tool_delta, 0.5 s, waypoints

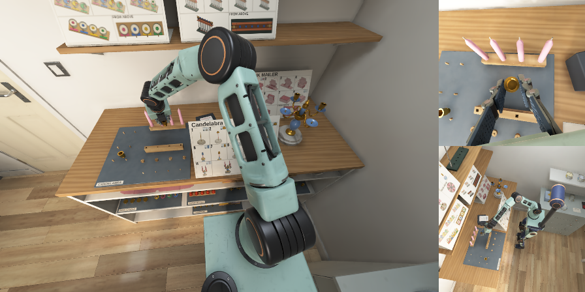R -304 553 594, -21 87 44, 91 1 42, 29. Base. Head -7 53. Camera 716, 0 80 60, 100 0 0

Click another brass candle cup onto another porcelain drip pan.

R490675399486501527490
